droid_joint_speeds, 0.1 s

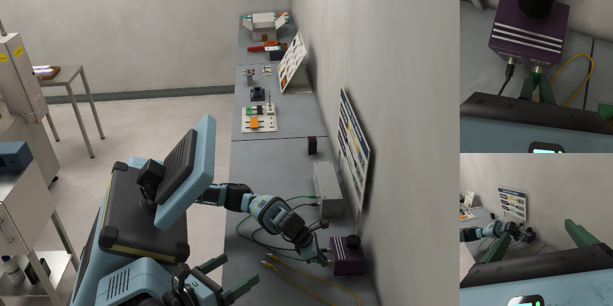R joints 55 68 53 138 -77 77 8, 329 -338 432, 86 50 -7, 50 -82 29, 110. L joints 100 1 -64 76 -143 89 53, 638 -53 56, 53 -9 -85, -17 -99 0, 13. Torso joints 369. Base. Camera 301 -937 1163, 5 82 -57, 99 -12 -9

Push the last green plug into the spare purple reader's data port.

[-0.01, -0.01, -0.01, -0.01, -0.01, 0.00, -0.01, 0.00, 0.03, -0.05, 0.00, -0.15, 0.01, -0.07, -0.06, 1.00, 0.000, 0.000, 0.000, 0.00]
